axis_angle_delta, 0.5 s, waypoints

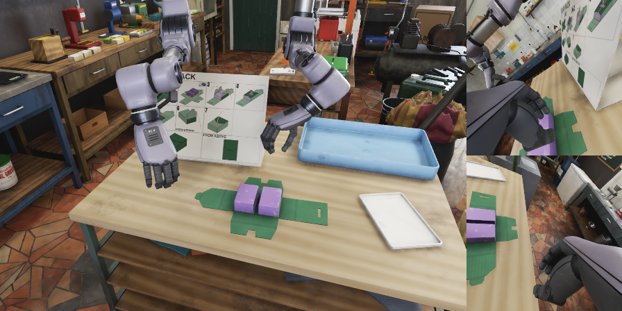R 608 -189 1020, -22 -14 -97, 81 53 -26, 28, tips 15 26 125, 22 68 125, 5 68 125, -13 69 122, -33 70 110. L 434 98 994, 7 -14 -99, -5 99 -14, 27, tips 15 -26 124, 22 -68 125, 5 -68 126, -13 -69 122, -33 -70 110. Base. Camera 1245 -6 1467, -85 -2 -53, -2 100 -1

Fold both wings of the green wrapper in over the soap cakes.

right position: -0.1 0.0 0.0; rotation: -0.39 -0.92 0.01 0.5; gripper: 2.7; thumb: 0.1 0.0 0.0; index: 0.0 0.0 0.0; middle: 0.0 0.0 0.0; ring: 0.0 0.0 0.0; little: 0.0 0.0 0.0
left position: -0.1 0.0 0.0; rotation: 0.92 0.36 -0.15 0.2; gripper: 2.8; thumb: 0.0 0.0 0.0; index: 0.0 0.0 0.0; middle: 0.0 0.0 0.0; ring: 0.0 0.0 0.0; little: 0.0 0.0 0.0
base: -0.4 -3.3 13.1
